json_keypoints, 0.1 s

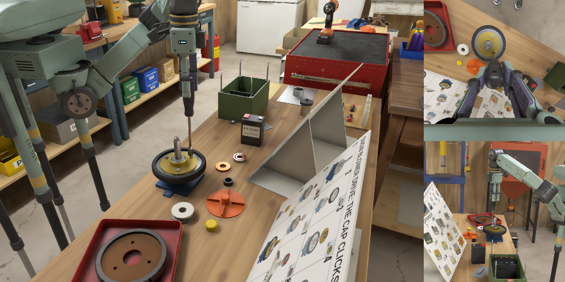R 634 -104 284, -2 1 -100, -16 99 1, 31. Base. Camera 856 -794 570, -20 83 -53, 98 22 -2
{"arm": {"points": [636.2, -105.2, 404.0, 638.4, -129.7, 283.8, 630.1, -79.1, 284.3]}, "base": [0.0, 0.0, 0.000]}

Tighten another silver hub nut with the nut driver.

{"arm": {"points": [635.8, -103.7, 404.0, 646.9, -119.6, 283.8, 621.2, -86.4, 284.3]}, "base": [0.0, 0.1, 0.000]}
